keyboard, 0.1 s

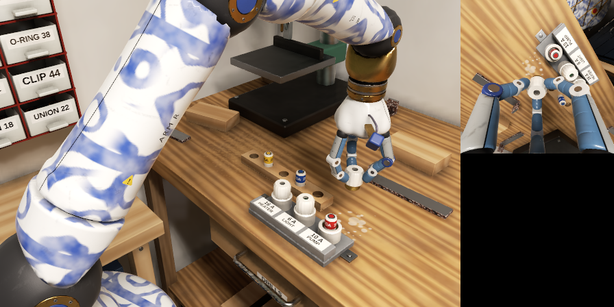R 207 436 627, 0 100 1, -83 0 55, 28, tips 0 -22 146, 19 11 146, -19 11 146. Base. Camera 1445, -2 53 85, 100 4 0

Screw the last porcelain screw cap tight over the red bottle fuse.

> a9 f1 s8 q12 x15
